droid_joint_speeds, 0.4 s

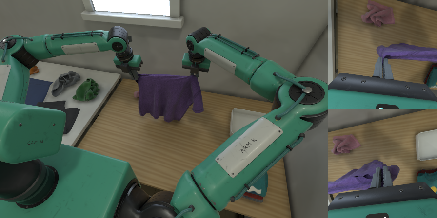R joints 117 40 -111 93 102 -77 50, 664 -223 347, 21 4 -98, 0 -100 -4, 7. L joints 109 26 -95 97 98 -84 71, 602 50 348, 17 -6 -98, -1 -100 6, 3. Torso joints 625. Base. Camera 35 -288 871, 60 22 -77, 28 -96 -5

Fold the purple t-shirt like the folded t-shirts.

[0.06, 0.03, 0.13, 0.06, 0.28, -0.17, 0.03, 0.94, 0.07, 0.25, 0.08, 0.02, 0.25, -0.09, -0.20, 1.00, 0.002, 0.000, 0.000, 0.000]
